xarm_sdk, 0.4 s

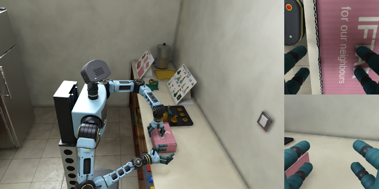R 538 -156 145, 90 43 0, 43 -90 -1, 60, tips 18 -38 131, 19 38 131, -19 38 131, -19 -38 131. L 478 59 91, 2 0 -100, 99 12 2, 69, tips 19 42 131, 19 -42 131, -19 -42 131, -19 43 131. Base. Camera 282 -998 1093, 5 84 -53, 100 -1 9
right.set_servo_cartesian([537.7, -155.9, 144.6, -67.9, -89.5, -86.5])
right.set_gripper_position(453)
right.move_thumb(18.4, -38.0, 131.3)
right.move_index(18.6, 37.7, 131.1)
right.move_middle(-18.6, 37.5, 131.1)
right.move_ring(-18.6, -37.6, 130.9)
left.set_servo_cartesian([478.3, 59.3, 91.4, 179.1, 0.0, 97.1])
left.set_gripper_position(522)
left.move_thumb(18.7, 42.4, 131.0)
left.move_index(18.6, -42.4, 131.1)
left.move_middle(-18.6, -42.4, 131.1)
left.move_ring(-18.6, 43.4, 131.0)
base.move(0.0, 0.0, 0.0)

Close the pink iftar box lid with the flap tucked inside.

right.set_servo_cartesian([538.4, -155.9, 144.2, -73.6, -89.6, -80.8])
right.set_gripper_position(457)
right.move_thumb(18.4, -37.6, 131.1)
right.move_index(18.6, 37.7, 130.9)
right.move_middle(-18.6, 37.9, 131.1)
right.move_ring(-18.6, -38.0, 130.9)
left.set_servo_cartesian([475.7, 81.5, 156.4, 180.1, -0.1, 97.0])
left.set_gripper_position(697)
left.move_thumb(18.7, 53.8, 131.3)
left.move_index(18.6, -53.4, 131.1)
left.move_middle(-18.6, -53.4, 131.1)
left.move_ring(-18.6, 52.9, 132.3)
